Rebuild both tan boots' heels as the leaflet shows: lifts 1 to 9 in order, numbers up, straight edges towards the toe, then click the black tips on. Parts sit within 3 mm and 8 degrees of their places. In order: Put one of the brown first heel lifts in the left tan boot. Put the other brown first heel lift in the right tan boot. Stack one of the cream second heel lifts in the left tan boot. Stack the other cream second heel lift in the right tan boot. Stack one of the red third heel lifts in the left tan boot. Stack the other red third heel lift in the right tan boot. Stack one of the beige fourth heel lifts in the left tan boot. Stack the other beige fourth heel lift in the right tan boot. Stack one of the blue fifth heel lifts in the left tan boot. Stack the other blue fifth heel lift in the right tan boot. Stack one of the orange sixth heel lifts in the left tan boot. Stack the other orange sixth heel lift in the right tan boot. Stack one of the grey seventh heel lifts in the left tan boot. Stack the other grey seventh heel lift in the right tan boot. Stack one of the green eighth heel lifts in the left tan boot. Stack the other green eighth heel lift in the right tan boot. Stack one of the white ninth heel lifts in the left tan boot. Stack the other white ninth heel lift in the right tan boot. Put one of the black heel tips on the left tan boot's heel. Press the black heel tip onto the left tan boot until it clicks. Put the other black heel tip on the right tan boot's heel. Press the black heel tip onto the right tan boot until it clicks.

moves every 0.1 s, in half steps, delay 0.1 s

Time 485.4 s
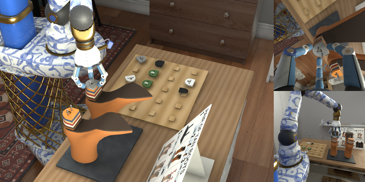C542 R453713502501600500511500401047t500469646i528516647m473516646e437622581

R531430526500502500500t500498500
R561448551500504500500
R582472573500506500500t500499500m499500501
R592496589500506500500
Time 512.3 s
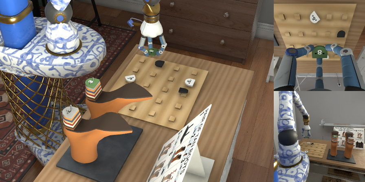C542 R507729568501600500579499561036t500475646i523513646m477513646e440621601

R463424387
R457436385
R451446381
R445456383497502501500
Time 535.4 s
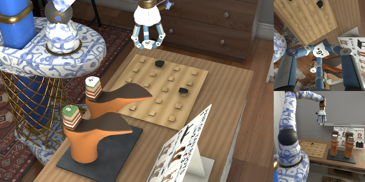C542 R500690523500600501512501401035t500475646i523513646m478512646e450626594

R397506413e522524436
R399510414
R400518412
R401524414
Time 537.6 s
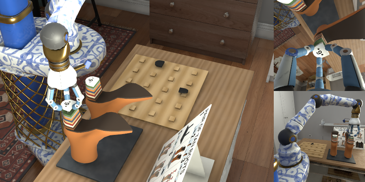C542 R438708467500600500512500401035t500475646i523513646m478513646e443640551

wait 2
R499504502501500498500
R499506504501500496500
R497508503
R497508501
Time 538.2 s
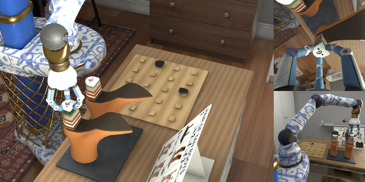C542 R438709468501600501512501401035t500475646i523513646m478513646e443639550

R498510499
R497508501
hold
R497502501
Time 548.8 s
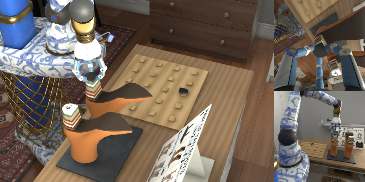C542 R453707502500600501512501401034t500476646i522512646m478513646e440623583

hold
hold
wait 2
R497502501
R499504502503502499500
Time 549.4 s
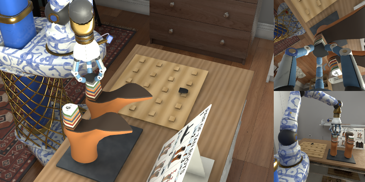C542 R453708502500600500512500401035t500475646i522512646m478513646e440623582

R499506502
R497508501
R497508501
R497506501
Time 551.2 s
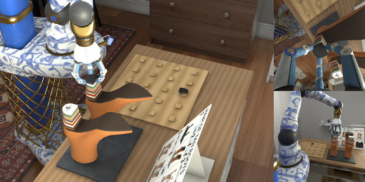C542 R453709502500600502511502401040t500472646i524513647m476514646e440623581

R497484501496500501500
R497490501
hold
hold
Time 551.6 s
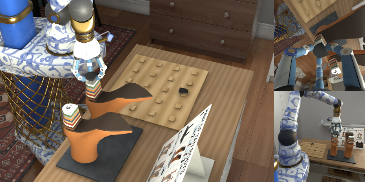C542 R453706502500600500511500401039t500473646i524513647m476514646e440623583

hold
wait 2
R500500500t500504500i496498500m503498500
R501500498
Rt500499500i499500500m499500500
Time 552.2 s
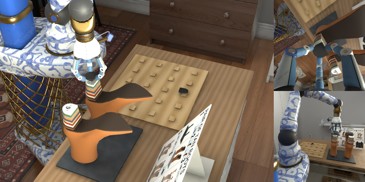C542 R454706501500600500511500401038t500474646i523513647m477514646e440623583

Rt500504498i492496496m507496497
Rt500510496i485491493m514492494
Rt500515494i481489491m519489491
Ri482490491m518490491
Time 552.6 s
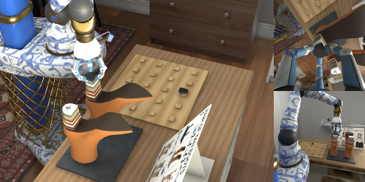C542 R454706501500600500511500401035t500475646i522512646m478512646e441623582

hold
Rm518491492
Ri483489491
hold
hold
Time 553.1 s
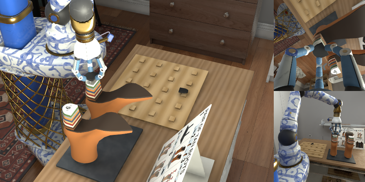C542 R454706501500600500511500401034t500475646i522512646m478512646e441623583

hold
hold
R497504501
R497508501
R497510501
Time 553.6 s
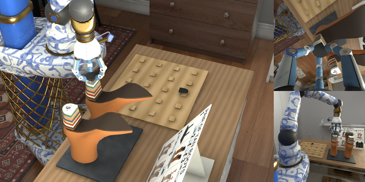C542 R454707501500600500511500401034t500475646i522512646m478512646e441623582

R497510503
R497510503
R497508501
R497506501
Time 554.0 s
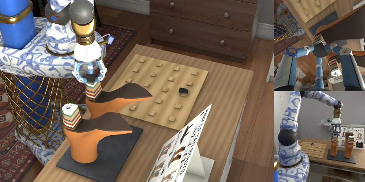C542 R454709501500600500511500401034t500475646i522512646m478512646e442624582

hold
hold
R497506501
R497510501
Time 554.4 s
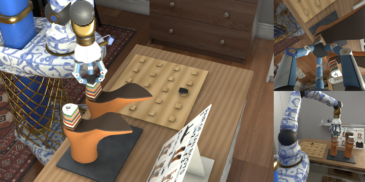C542 R454709501500600500511500401034t500475646i522512646m478512646e442624582

hold
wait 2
R497512501
R497516501
R497516501
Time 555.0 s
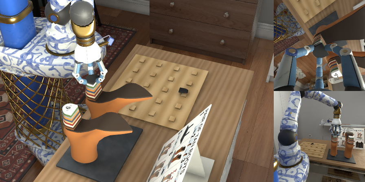C542 R454710501500600500511500401034t500475645i522512645m478512645e442624581

hold
hold
R497504501
R497496503
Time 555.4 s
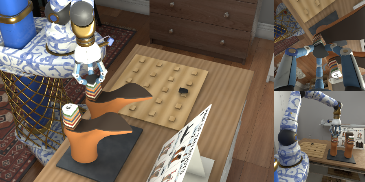C542 R454710501500600500511500401034t500475645i522512645m479512645e442624582

R494492504
R492490506501500498500
hold
hold
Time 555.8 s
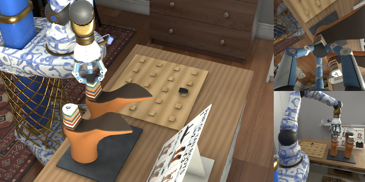C542 R453708502501600500511500401034t500475646i522512645m479512645e440623582

hold
R497502503
R497504503
R497506501
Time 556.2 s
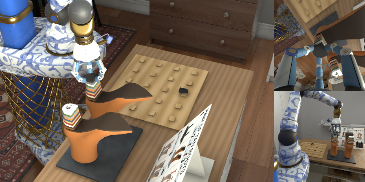C542 R453709502501600500511500401034t500475646i522512645m479512645e440623582

R497508501
R497508501
R497506501500500500500
hold
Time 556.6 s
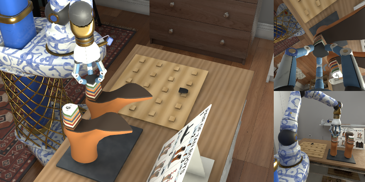C542 R453710502501600500511500401034t500475646i522512645m479512645e441623582

hold
Rt500507498i490495497m509495497
Rt500501500i499500500m501500500
Rt500499500i501500500m499500500
Rt500499500i501501500m499501500
Rt500498500i501501500m498501500
R497498503t500498500i502501500m498501500
R495490502t500498500
R496482501t500498500i502501500m498501500
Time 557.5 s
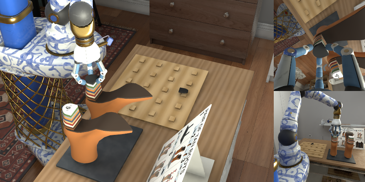C542 R453710502501600501511501401041t500471646i525514646m476514646e441624582

R497480501t500498500i501501500m498502500
R497482501497500501500t500498500i501502500
Rm498501500
R497496503i501501500
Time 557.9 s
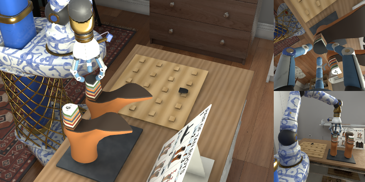C542 R453706502500600500511500401046t500469646i527515646m473516646e439623583

hold
Rt500499500
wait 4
R497500503
hold
hold
R497500501
R499500502t500504500i497498500m503498500
R502500501
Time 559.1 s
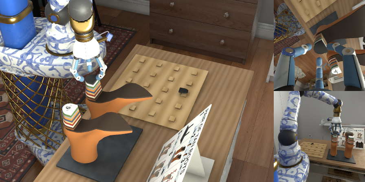C542 R453706502500600500511500401048t500468646i527516646m472516646e439623583

R503500499t500504500i497498500m503498500
R500500500t500504500i497498500m503498500
Rt500504501i497498501m503499501
Rt500504501i497498501m503499501
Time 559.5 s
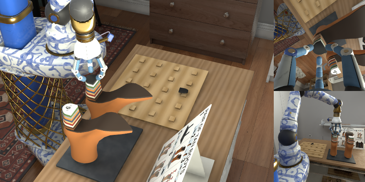C542 R454706501500600500511500401037t500474646i523513646m477513646e440623583

Rt500505500i496498500m504498500
Rt500506500i495497500m505497500
Rt500506500i495497500m505497500
Rt500505500i495497500m504497500
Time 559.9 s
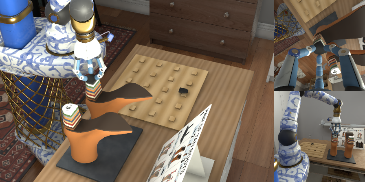C542 R454706501500600500511500401025t500481647i518510647m482511647e440623583

Rt500506500i495497500m505497500
Rt500506500i495497500m505497500
Rt500506500i495497500m505497500
Rt500506500i495497500m505497500
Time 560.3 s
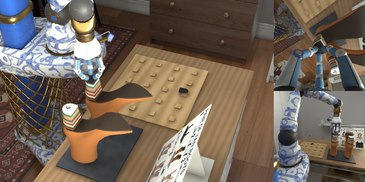C542 R454706501500600500511500401013t500487647i513507647m486508647e440623583

Rt500506500i495497500m505497500
Rt500506500i494497500m505497500
R497502501i494497499m505497499
R497506501t500502499i497498499m504498499
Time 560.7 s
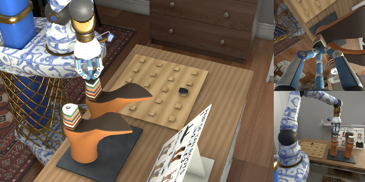C542 R454706501500600500511500401000t500494648i507505648m492505648e440623583

R497508503t500506497i493496496m506496497
R497512503t500511494i487492492m513493492
R497516501t500516491i481488487m519489487
R497520501t500517490i480487485m520488486
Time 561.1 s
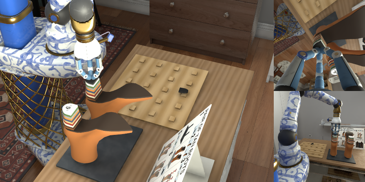C542 R454707502501600500511499401000t500495647i506505647m493504647e440623583

hold
R498518499
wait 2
R498512499t500512492i484490488m515490488
R498506499t500497497i498498495m502498495
R497500501t500481500i515507500m485508500
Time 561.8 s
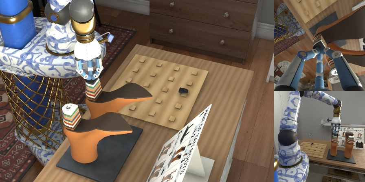C542 R454707502501600500511500401000t500495646i506504646m494504646e440623582

R495494502t500477501i520511501m480511501
R492492504t500480501
R492496504500500500500t500490500i510506501m490506501
hold
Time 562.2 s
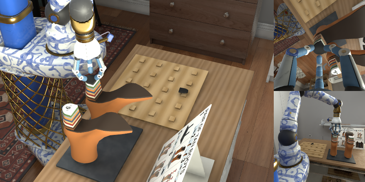C542 R453706502500600500511500401036t500473646i522513646m477513646e439623583

R495500502i502501500
hold
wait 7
R497506501
R497512501
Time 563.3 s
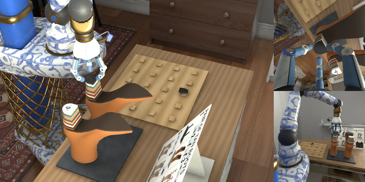C542 R453707502500600500511500401045t500469646i526515647m474515647e439623583

R497516501
R497514503
R497508503
hold
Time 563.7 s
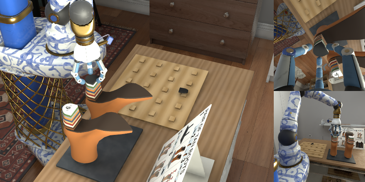C542 R453710502500600500511500401045t500469646i526515647m474515647e440623582

R496500501
hold
R497500501t500502500i497498500m502499500
R497502501t500504500i495497500m504498500
Rm504498500
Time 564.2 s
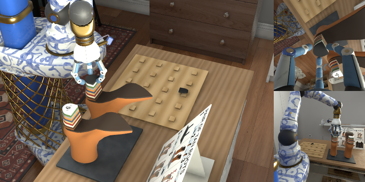C542 R453710502500600500511500401043t500470646i525514647m474515647e440623582

Rt500504500i495497500m504498500
Rt500504501i500500499m504498500
Rt500502499i495497498m504498498
Rt500507497i488493495m510494495
Rt500510495i484491493m513492493
R497498503m513493494
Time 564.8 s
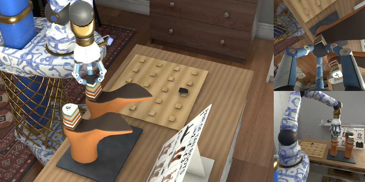C542 R453710502500600500511500401037t500474646i523513647m478513646e440623582

hold
Ri484491493m513493494
Rt500511496i482490492m515492493
Rt500512495i481489490m517491492
Rt500510496i485491493m514492494
Rt500503499i495497498m505497498
R497500501t500499500i501500500m499500500
Rt500499500i501501500m499501500
Rt500498500i501501500m499501500
Rt500498500i502501500m498501500
R497498503t500496500i503502500m497502500
R497480503t500498500i503502500
R495462502t500498500i503502500m497502500e527512497
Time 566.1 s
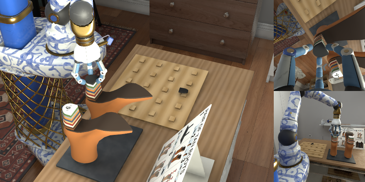C542 R453710502500600500511500401044t500470646i526515647m475515646e440623582

R496456501m498501500
R497462501t500498500
R497478501
hold
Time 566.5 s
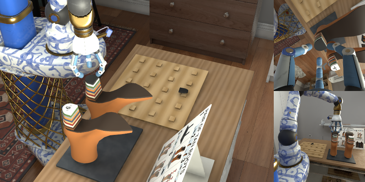C542 R453701502500600500511500401048t500468646i528516647m473516646e438622584

hold
R497500503
Rt500500501
Rt500493503i506503502m493504502
Rt500477505i520511504m480512505
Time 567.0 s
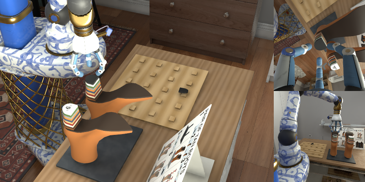C542 R453701502500600500511500401049t500467647i528517647m472516646e438622584

Rt500462502i533519502m466520502
Rt500464498i535520498m465520498
Rt500473495i524514495m476514495
Ri512507496
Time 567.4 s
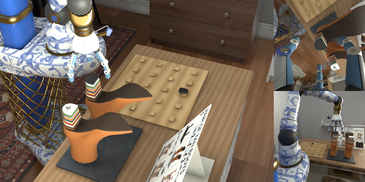C542 R453701502500600500511500401131t500427649i564537649m436537649e438622584

hold
hold
Rt500501500
R502498505t500510500i496498500m504497500
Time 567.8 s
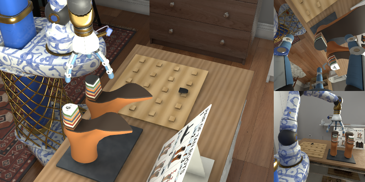C542 R453701502500600500511500401142t500418646i571541647m429541646e438622584

R512498513498502499500t500513500i491495500m509494500
R528496523498506499500t500511500i490494500m511494500
R542496532498510499500t500508500i490494500m510494500
R556498539497514497500t500506500i490495500m510494500
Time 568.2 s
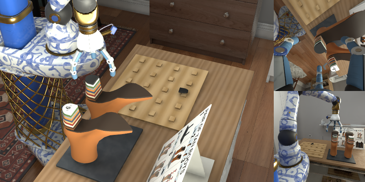C542 R458700505500600499508499400123t500431647i561535647m440535647e438621586

R570500548495520496500t500505500i490494500m510494500
R576504554493524495500t500505500i490494500m510494500
R582512556491528495500t500506500i490494500m510494500e558522539
R579518558492530493500t500507500i490494500m510494500e569530539
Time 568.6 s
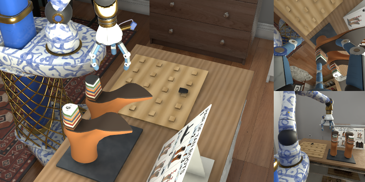C542 R474701514502600495493495400100t500438647i549528647m452528647e438621593

R579522558491530495500t500508500i490494499m510494498
R576528554491530495500t500508500i490494494m511494493
R577534552491530495500t500509500i490494490m510494490
R577538552491530497500t500508500i489494488m510495489
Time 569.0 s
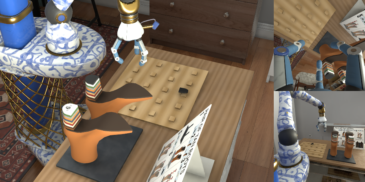C542 R494708526504599487468489406069t500450647i534519641m467519640e448625606

R575542552491530497500t500511494i496498494m504498494
R572546549491532497500t500512490i497498495m503498496
R570548548490530499500t500511488
R568552547490530499500t500509495i497498498m503498498
